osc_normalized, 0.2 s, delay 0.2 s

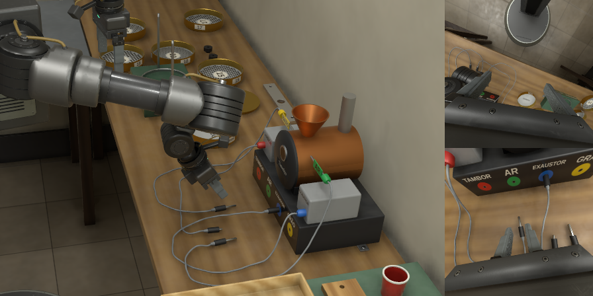R 526 -222 68, 55 -4 -83, -7 -100 0, 26. L 315 -32 379, 0 0 -100, 0 100 0, 110. Camera -157 -1553 1159, 38 75 -54, 90 -43 5

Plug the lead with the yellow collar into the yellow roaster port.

[0.000, 0.001, -0.070, 0.000, 0.000, 0.000, 0.52, 0.000, 0.000, 0.000, 0.000, 0.000, 0.000, -1.00]
